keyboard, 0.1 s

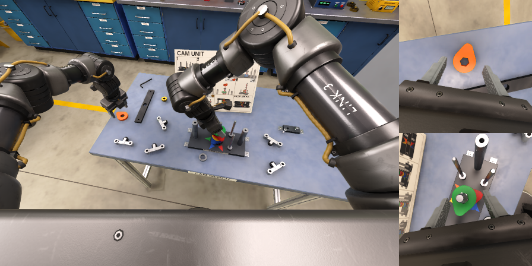R 82 538 371, 46 88 16, 35 -1 -94, 68. L -419 615 534, -23 96 15, 53 0 85, 74. Base. Head 0 57. Camera 1521, 0 84 54, 100 0 0

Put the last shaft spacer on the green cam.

R> a11 f1 s13 k1 q4 j1
